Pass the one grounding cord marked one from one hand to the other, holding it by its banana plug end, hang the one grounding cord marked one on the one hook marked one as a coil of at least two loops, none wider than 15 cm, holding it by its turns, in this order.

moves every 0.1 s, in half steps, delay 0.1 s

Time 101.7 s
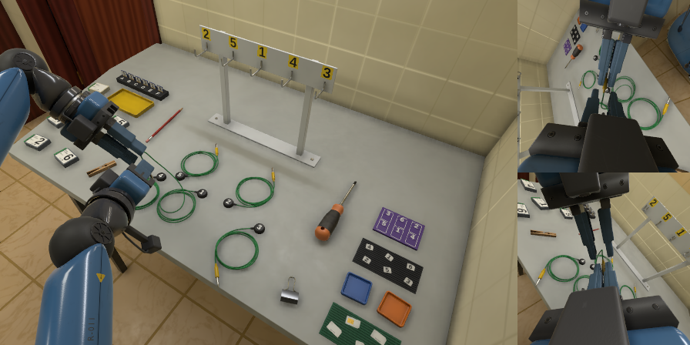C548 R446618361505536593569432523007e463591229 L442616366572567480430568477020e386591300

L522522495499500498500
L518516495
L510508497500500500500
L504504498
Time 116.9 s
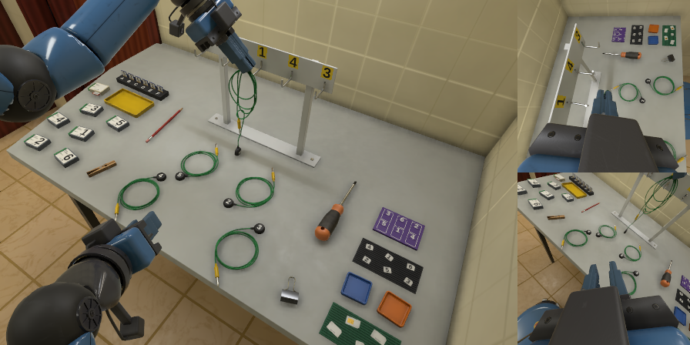C548 R455614327505554584587457523022e470590200 L496588402562577483449524417002e419562346

hold
hold
hold
hold
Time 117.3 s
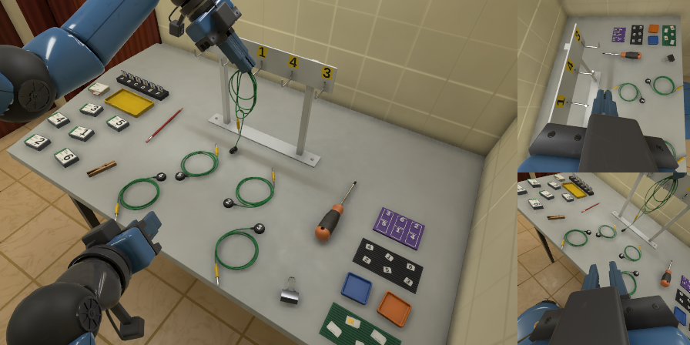C548 R455614327505554584587457523022e470590200 L496588402562577483449524417002e419562345

hold
hold
hold
hold
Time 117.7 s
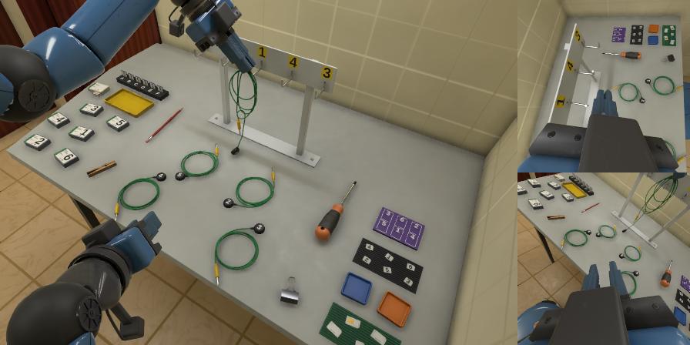C548 R455614327505554584587457523022e470590200 L496588402562577483449524417002e419562345

hold
hold
hold
L500498504
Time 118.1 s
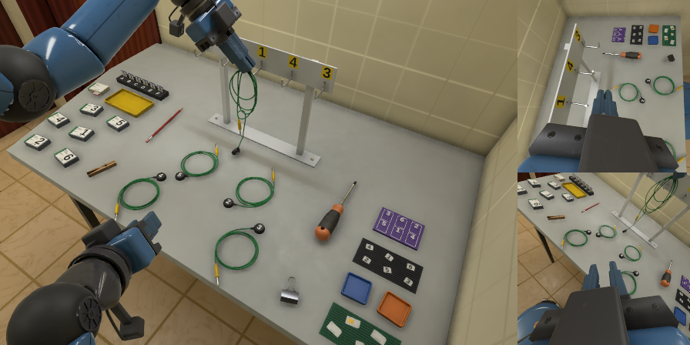C548 R455614327505554584587457523022e470590200 L496588402562577483449524417002e419562346

L501498511
L503496521502502499500
L506496531
L513498536
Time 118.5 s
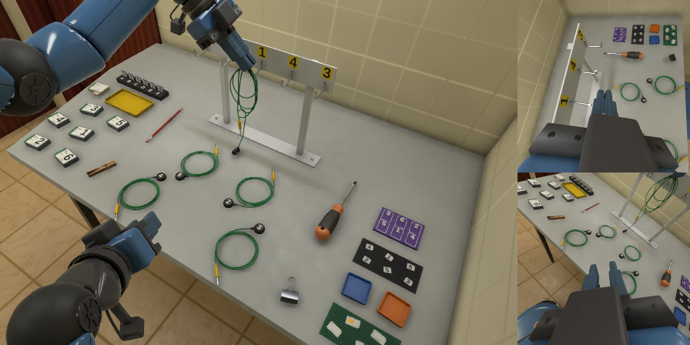C548 R455614327505554584587457523022e470590200 L497588406562576483448524418002e420558349

L518498538
L520500537
L519504535
L515512524
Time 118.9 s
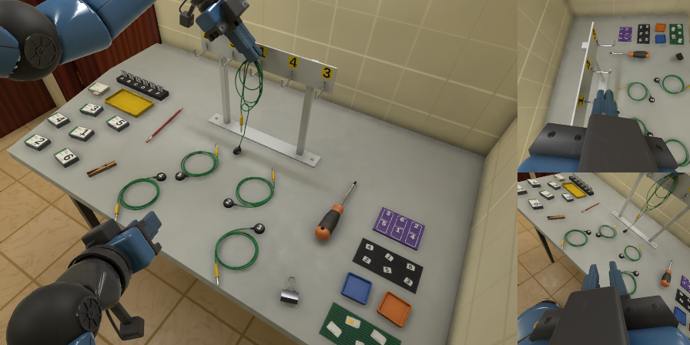C548 R455614327505554584587457523022e470590200 L500588413562576483448524418002e423549354

L510520510
L504526500
L503528496
L501524497
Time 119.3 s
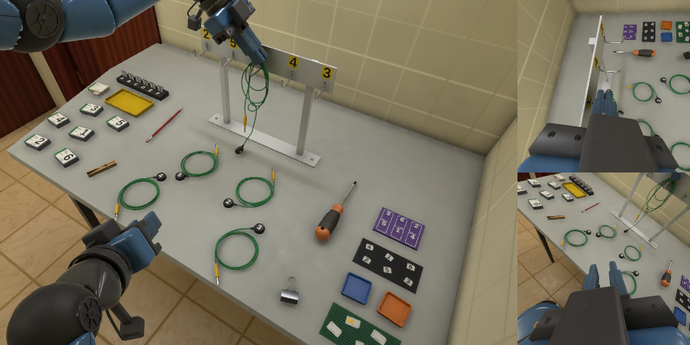C548 R455614327505554584587457523022e470590200 L503592416562576483448524418002e425543357

L501516497
L500510500
L500506500501500502510
L500502500500500500506
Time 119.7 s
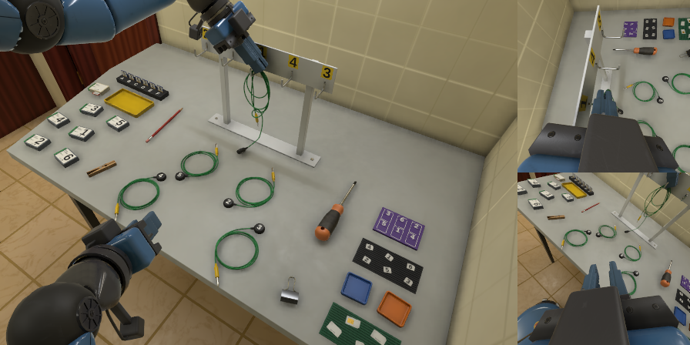C548 R455614327505554584587457523022e470590200 L503596416562576483448525418002e425543357

L499500498500500500510
L500500500
hold
hold
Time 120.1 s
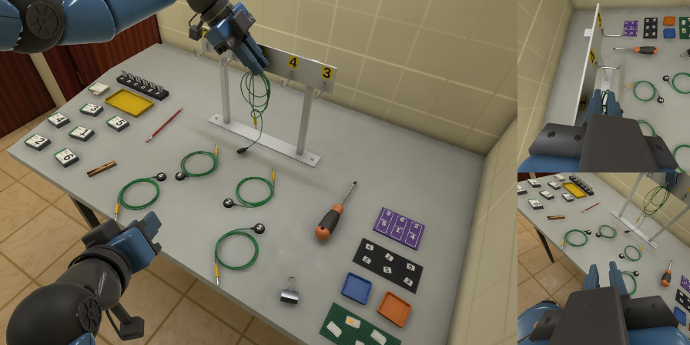C548 R455614327505554584587457523022e470590200 L503596416562577484448525418012e426543357

hold
hold
hold
hold
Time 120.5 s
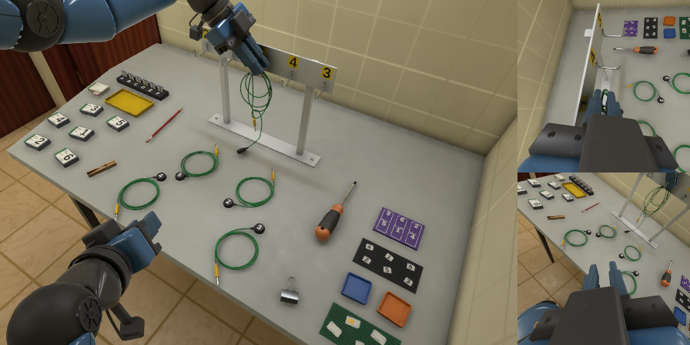C548 R455614327505554584587457523022e470590200 L503596416562577484448525418012e426543357

hold
hold
hold
hold
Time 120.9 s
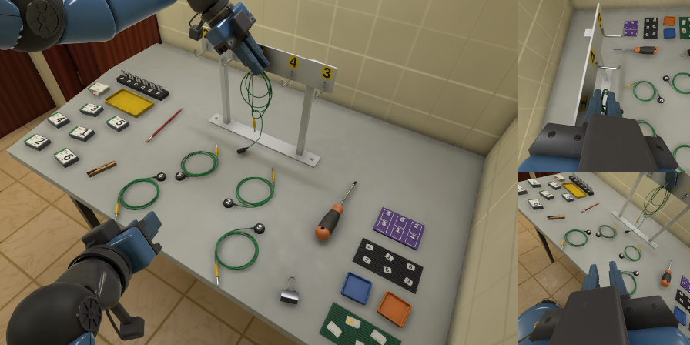C548 R455614327505554584587457523022e470590200 L503596416562577484448525418012e426543357

hold
hold
hold
hold
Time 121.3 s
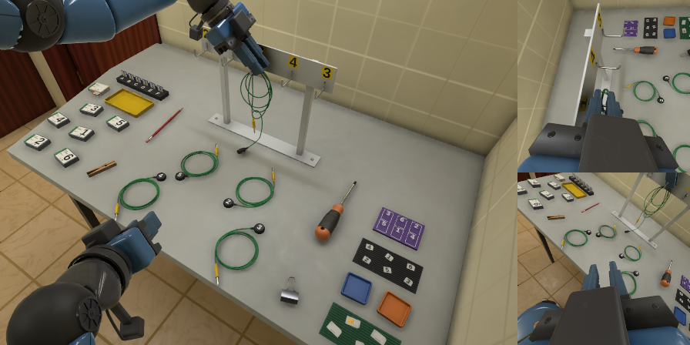C548 R455614327505554584587457523022e470590200 L503596416562577484448525418012e426543357

L499496498
L499492498
L499490498
L499486498500500500506
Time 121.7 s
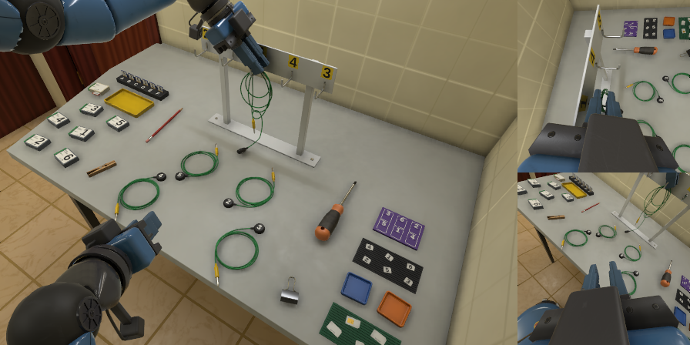C548 R455614327505554584587457523022e470590200 L503595416562577484448525418012e425544357

L499480498
L498472496
L496468493
L493468488
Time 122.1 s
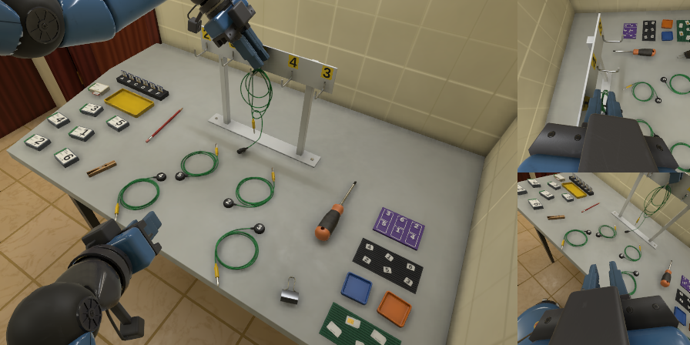C548 R455614327505554584587457523022e470590200 L503591415562577484448525418018e425545356

L483472473499498498500
L474482457499494498500
L471506454495482496500
L473528455493466492500
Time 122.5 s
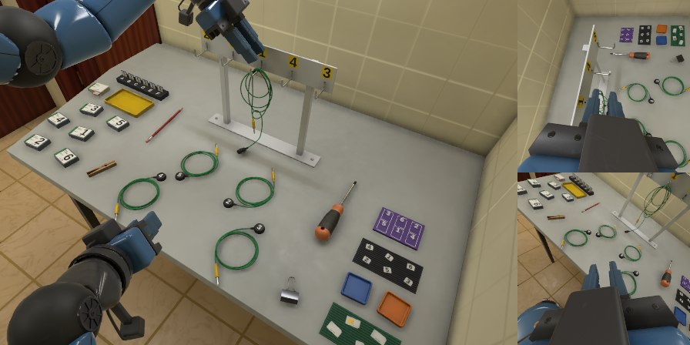C548 R455614327505554584587457523022e470590200 L499586410563576485450525417018e422555351

L477546462492454489500
L482558471488446486500
L483566477487440484500
L487572484488438486500
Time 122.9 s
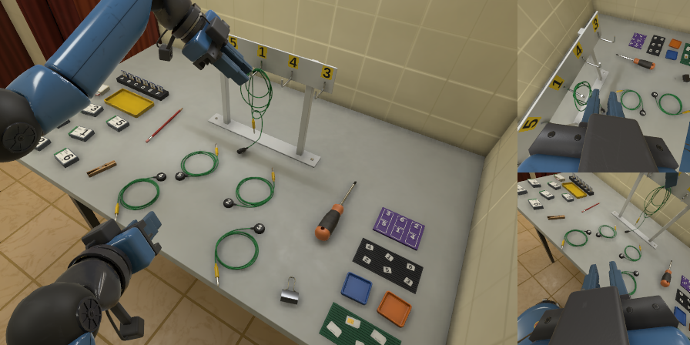C548 R455614327505554584587457523022e470590200 L494595402570571503482521404018e412574334

L495580498490438485500
L504586511490440485500
L510586522491442487500
L513586527491446487500
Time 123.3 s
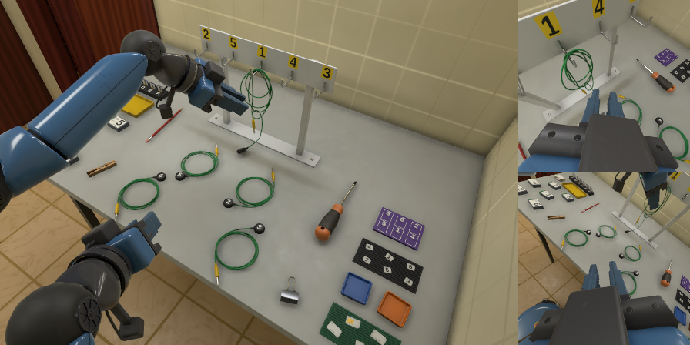C548 R455614327505554584587457523022e470590200 L493614402569564533535511407018e406584317

L513584527492450489500
L513580527493454490500
L516562525494470494500
L518544520496486497500
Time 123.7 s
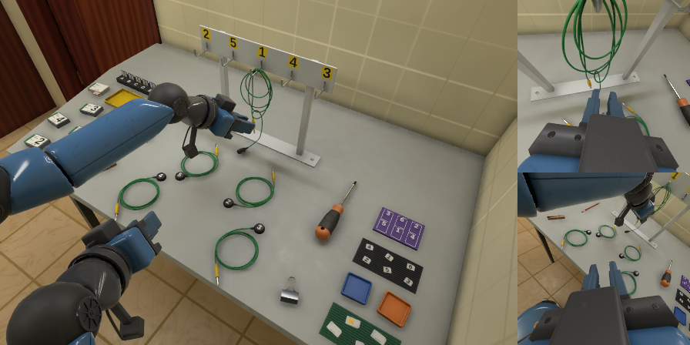C548 R455614327505554584587457523022e470590200 L496632407559561552566501425018e410583318

L513528516500494500500
L510518510
hold
L501500502
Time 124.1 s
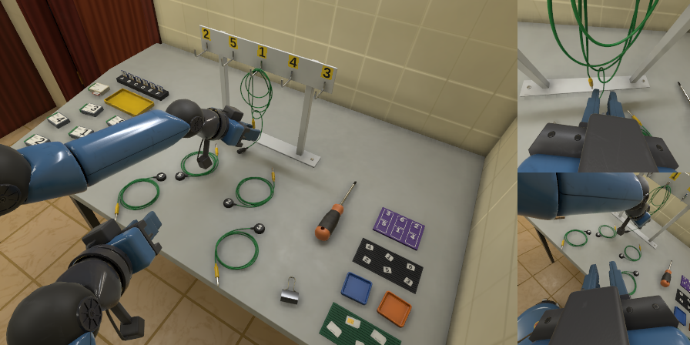C548 R455614327505554584587457523022e470590200 L499638411557561554569500427018e414580321

hold
hold
L504502503
L509504509
L515506515
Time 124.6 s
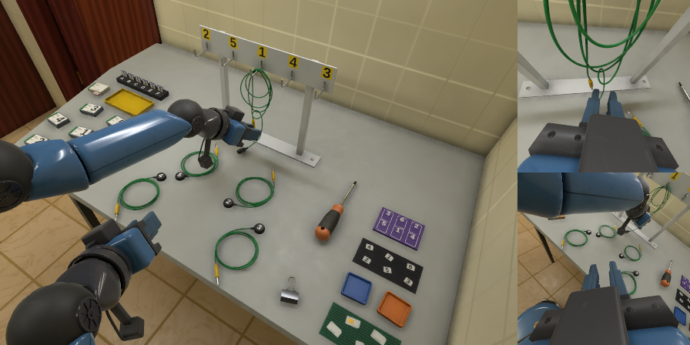C548 R455614327505554584587457523022e470590200 L499638411557561554569500427018e415579323

L517508518
L519508517
L518506515
L513506511498498501500
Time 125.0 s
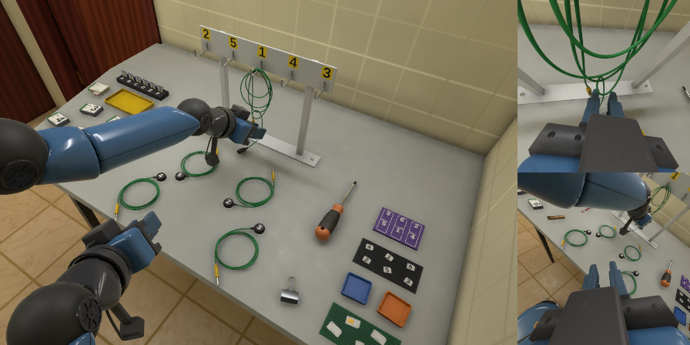C548 R455614327505554584587457523022e470590200 L503640415557561554569500427018e421574328

L507504510
hold
hold
hold
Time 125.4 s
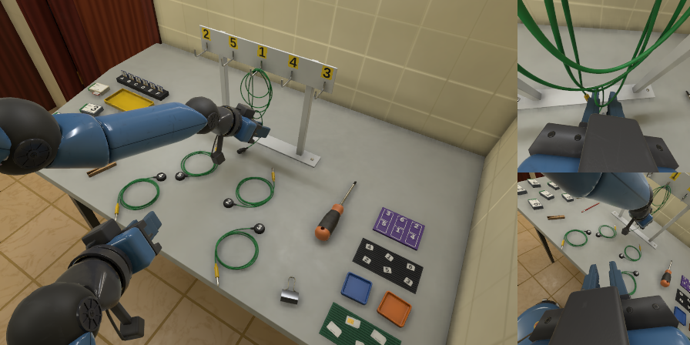C548 R455614327505554584587457523022e470590200 L505641417557562554569500428018e423571331

L500498500500500500482
hold
hold
hold
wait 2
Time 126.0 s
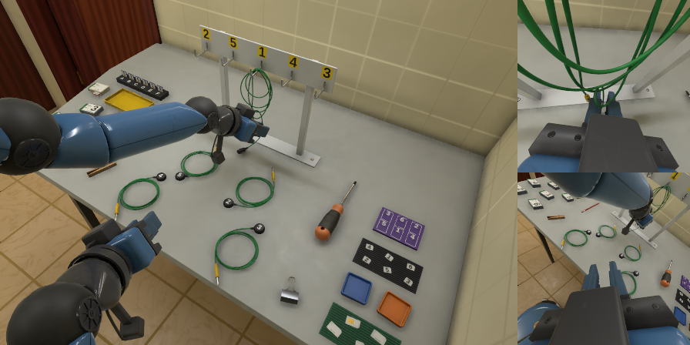C548 R455614327505554584587457523022e470590200 L505641417557562554569500428005e423571331

hold
hold
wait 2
L497498495
L492498489
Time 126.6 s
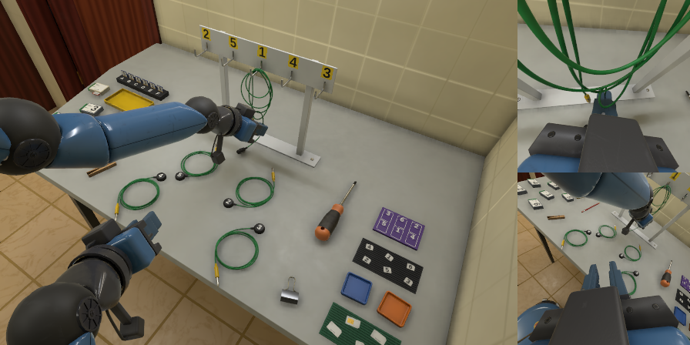C548 R455614327505554584587457523022e470590200 L505640417557562554569500428001e422572330

L486494478
L479490470499500498500
L474480464496496497500
L470468466492490498500
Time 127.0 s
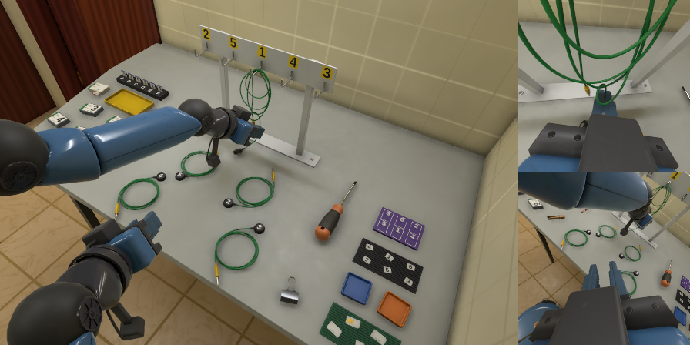C548 R455614327505554584587457523022e470590200 L501639412557562554570499428001e415579322

L474454473486482496500
L481442481479476495500
L483434486474470494500
L485430490471466493500
